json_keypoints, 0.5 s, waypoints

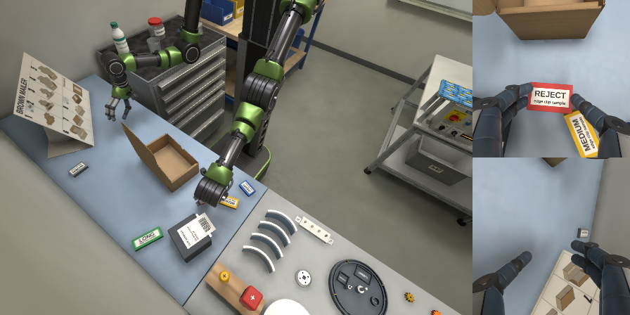R 606 -311 958, 62 16 -77, 74 20 64, 58, tips 0 -38 146, 12 38 147, -12 37 147. L 636 250 914, 5 -40 -92, -97 18 -14, 57, tips 0 37 145, 12 -35 146, -12 -40 147. Base. Camera 895 521 1711, -49 -29 -82, -59 80 7
{"right": {"points": [531.9, -331.2, 1050.3, 577.5, -319.5, 933.2, 635.3, -303.4, 983.5], "thumb": [0.0, -37.9, 145.5], "index": [11.5, 37.5, 146.7], "middle": [-11.5, 37.5, 146.8]}, "left": {"points": [629.6, 298.0, 1023.6, 598.2, 257.1, 908.5, 673.5, 242.8, 919.0], "thumb": [0.0, 36.8, 145.1], "index": [11.5, -35.0, 146.3], "middle": [-11.5, -40.2, 146.8]}, "base": [0.0, 0.0, 0.000]}

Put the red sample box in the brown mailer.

{"right": {"points": [532.0, -331.6, 1050.0, 577.5, -319.8, 932.8, 635.6, -303.7, 983.4], "thumb": [0.0, -37.4, 145.6], "index": [11.5, 37.1, 146.7], "middle": [-11.5, 37.1, 146.8]}, "left": {"points": [651.5, 212.5, 1058.0, 625.3, 205.3, 937.0, 653.2, 150.6, 950.5], "thumb": [0.0, 20.0, 142.1], "index": [11.5, -24.0, 144.5], "middle": [-11.5, -21.1, 143.8]}, "base": [-0.3, 0.6, 0.000]}
